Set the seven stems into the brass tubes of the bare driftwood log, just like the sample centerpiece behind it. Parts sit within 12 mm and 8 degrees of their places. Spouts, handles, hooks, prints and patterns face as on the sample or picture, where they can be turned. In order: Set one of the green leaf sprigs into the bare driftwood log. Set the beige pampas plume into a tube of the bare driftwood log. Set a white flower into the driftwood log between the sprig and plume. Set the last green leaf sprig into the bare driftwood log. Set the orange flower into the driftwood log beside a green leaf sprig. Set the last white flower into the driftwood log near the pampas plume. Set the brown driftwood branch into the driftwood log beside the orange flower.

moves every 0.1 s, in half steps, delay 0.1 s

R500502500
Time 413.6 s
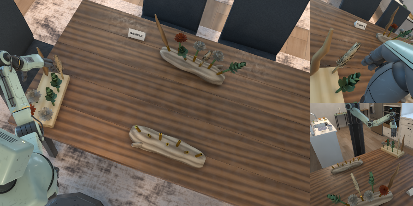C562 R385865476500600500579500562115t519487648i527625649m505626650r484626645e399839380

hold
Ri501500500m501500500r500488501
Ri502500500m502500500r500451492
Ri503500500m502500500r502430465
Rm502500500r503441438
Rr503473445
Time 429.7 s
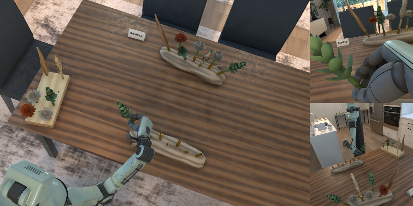C562 R507899429445566551559487580006t519542648i531567650m508568650r486551567e473930339

R511524495
R514528496499500498500
R512526497498500496500
R507518497497500495500
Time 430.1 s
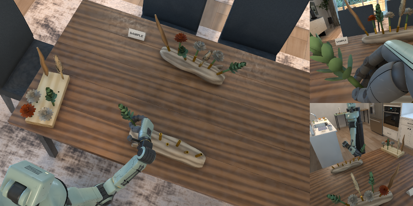C562 R509903428445567551559487580006t519542648i531567650m508568650r486551567e472930338

R504510498499500494500t501509497i499495498m500495498
R500506500t500503499i500498499m500498499
Rt500499500i500501500m500501500
hold
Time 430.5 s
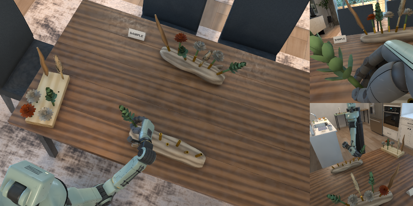C562 R510905428448569550558486580007t520542648i531567650m508568650r486551567e471931337

Ri500501500m500501500
Rt500499500i500501500m500501500
Rt500497500i500503500m500503500
Rt500493500i500509500m500507500r500499504
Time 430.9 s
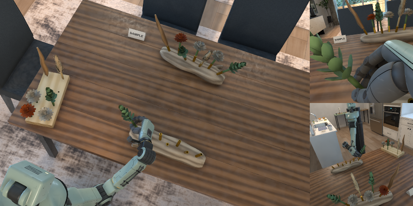C562 R510906428448569550558486580010t520540649i531569650m508570650r486551567e471931337

Rt500491500i500511500m500510500r500499506
Rt500494500r500499507
Rr500499507
Rr500499506
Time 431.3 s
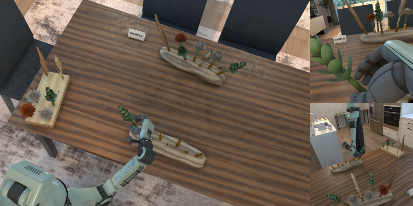C562 R510906428448569550558486580028t519532649i531579650m508579650r487550573e471931337

Rr500499504
Rr500499502
Rr500499501
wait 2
R517490485
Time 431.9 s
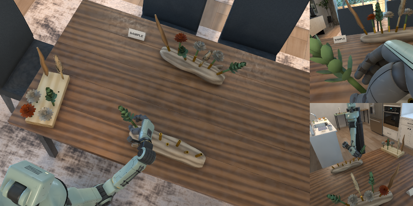C562 R510906428448569550558486580030t519531649i531580650m508581650r487548579e471931337

R536476469
R549470459
R548470457
R530480461500502500500
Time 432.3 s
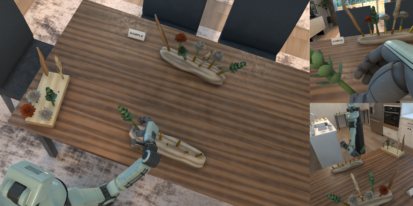C562 R517901422448569550559486580030t519531649i531580650m508581650r487548579e477929337

R506498466501504502500
R474520468504506505500
R445538468507508506500
R425548473508508507500
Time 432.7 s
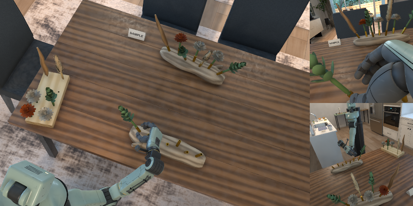C562 R518900414448567553561486578030t519531649i531580650m508581650r487548579e476930332

R416554482508508507500
R410554496508508507500
R405554510507508510500
R405546528508506512500
